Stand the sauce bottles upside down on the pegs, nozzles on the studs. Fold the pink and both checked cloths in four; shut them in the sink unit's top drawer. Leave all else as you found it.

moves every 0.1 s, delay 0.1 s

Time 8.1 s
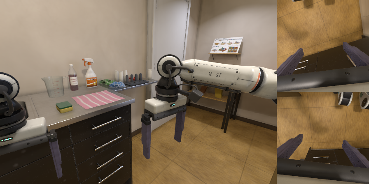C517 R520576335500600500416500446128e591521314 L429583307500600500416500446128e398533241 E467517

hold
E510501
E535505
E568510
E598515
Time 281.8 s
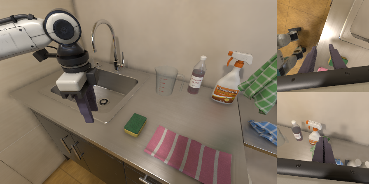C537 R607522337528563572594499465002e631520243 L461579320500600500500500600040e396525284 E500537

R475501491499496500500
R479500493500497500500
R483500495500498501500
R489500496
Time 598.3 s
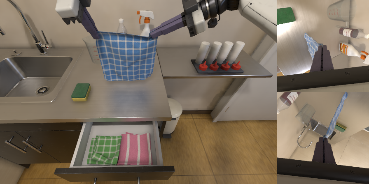C546 R512548373415549519501537407002e594533291 L459550373514587547500453588002e403510286 E500546

hold
hold
hold
hold
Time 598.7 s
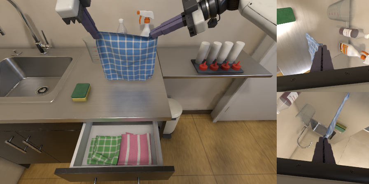C546 R512548373415549520501537407002e594533291 L459550373514587547500453588002e403510286 E500546

hold
hold
hold
hold
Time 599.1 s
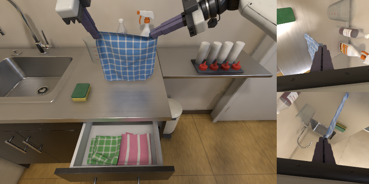C546 R512548373415549520501538407002e594533291 L459550373514587547500453588002e403510286 E500546

hold
hold
hold
hold
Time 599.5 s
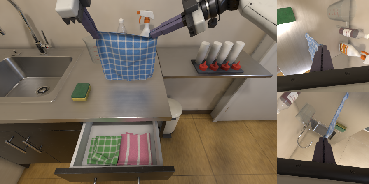C546 R512548373415549519501537407002e594533291 L459550373514587547500453588002e403510286 E500546

hold
hold
hold
hold
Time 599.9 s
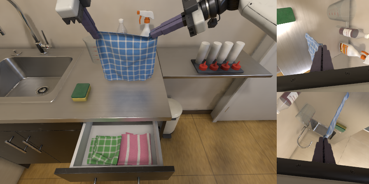C546 R512548373415549519501537407002e594533291 L459550373514587547500453588002e403510286 E500546

hold
hold
L500501500
R500502500 L500502500
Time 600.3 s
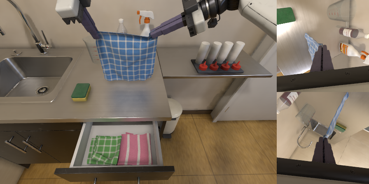C546 R512548373415549519501537407002e594533291 L459550373514587547500453588002e403510286 E500546

R500504500 L500504500
R501505500 L500505500
R501506500 L500507500
R500508500 L500509499
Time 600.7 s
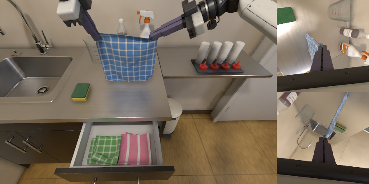C546 R512551373415549519501537407002e595535291 L459553373514587547500453588002e402511286 E500546

R500509499 L499510498499500501500
R500510497499500500500 L499510498
R501510496 L500511496499501500500
R501509494499500500500 L500511494499500500500
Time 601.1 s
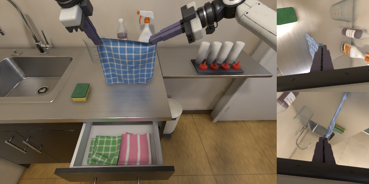C546 R512555372415550519501537407002e596537290 L459557372513588546500454589002e401513286 E500546

R500509491498500500500 L500509492498500500500
R500510490497500500500 L500509490498500500500
R500510489497500500500 L500509488497500500500
R501509487497500500500e511502493 L500509488497500500500
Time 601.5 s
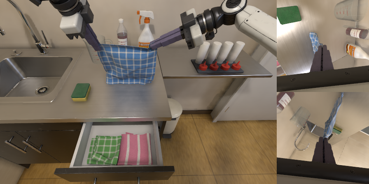C546 R512559368415550518500534406002e599540288 L459561368513589543500457590002e399514285 E500546

R501509486497500500500e511501493 L500509487497500500500e496498497
R500508487497500500500 L499509487497500500500
R500509486497500500500 L500508487497500500500
R500509486497500500500 L500510486496500500500
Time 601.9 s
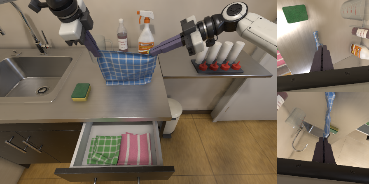C546 R512563362415551516500529404002e604541285 L459565362513591539500461592002e397514284 E500546

R500509486497500500500 L500509486497500500500
R501509486497500500500 L500508486497500500500
R500509486497500500500 L500508486497500500500
R500509486 L500509486497500500500
